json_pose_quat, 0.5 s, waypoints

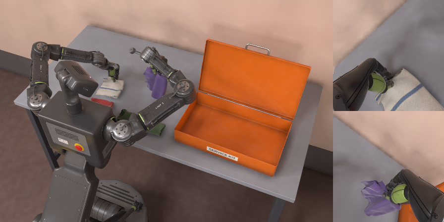R 545 -131 204, 0 3 -100, 100 -5 0, 0, tips 14 36 125, 20 51 126, 4 52 126, -13 47 122, -28 49 109. L 555 147 37, -10 -4 -99, -99 9 10, 1, tips 15 -36 125, 21 -52 126, 5 -51 126, -13 -47 122, -28 -49 109. Base. Camera -814 -825 1562, 61 29 -74, 40 -91 -2
{"right": {"position": [0.545, -0.131, 0.204], "rotation": [0.010, -0.726, -0.688, -0.012], "gripper": 0.000, "thumb": [0.014, 0.036, 0.125], "index": [0.020, 0.051, 0.126], "middle": [0.004, 0.052, 0.126], "ring": [-0.013, 0.047, 0.122], "little": [-0.028, 0.049, 0.109]}, "left": {"position": [0.555, 0.147, 0.037], "rotation": [0.052, 0.673, -0.737, -0.020], "gripper": 0.001, "thumb": [0.015, -0.036, 0.125], "index": [0.021, -0.052, 0.126], "middle": [0.005, -0.051, 0.126], "ring": [-0.013, -0.047, 0.122], "little": [-0.028, -0.049, 0.109]}, "base": [0.000, 0.000, 0.000]}

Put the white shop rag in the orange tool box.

{"right": {"position": [0.445, -0.121, 0.248], "rotation": [-0.002, -0.713, -0.702, -0.013], "thumb": [0.017, 0.059, 0.117], "index": [0.020, 0.038, 0.120], "middle": [0.004, 0.045, 0.122], "ring": [-0.013, 0.046, 0.121], "little": [-0.028, 0.050, 0.109]}, "left": {"position": [0.461, 0.141, 0.201], "rotation": [0.014, 0.685, -0.728, 0.008], "gripper": 0.000, "thumb": [0.017, -0.059, 0.116], "index": [0.020, -0.039, 0.121], "middle": [0.005, -0.044, 0.123], "ring": [-0.013, -0.048, 0.121], "little": [-0.027, -0.049, 0.109]}}
